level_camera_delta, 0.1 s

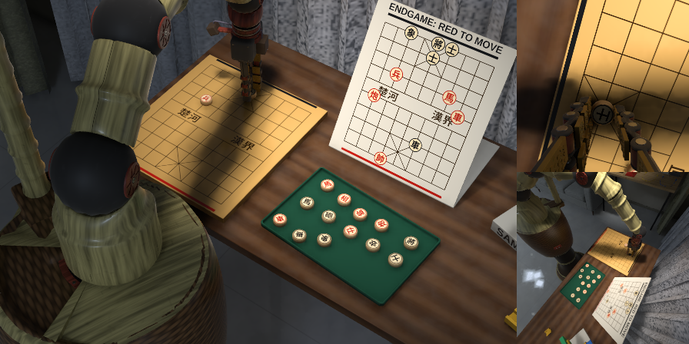R -65 1403 1517, 0 100 0, -28 0 -96, 28. Base. Camera 1449, -2 75 67, 100 3 0

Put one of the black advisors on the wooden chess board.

R500504500500500500473 B500500500
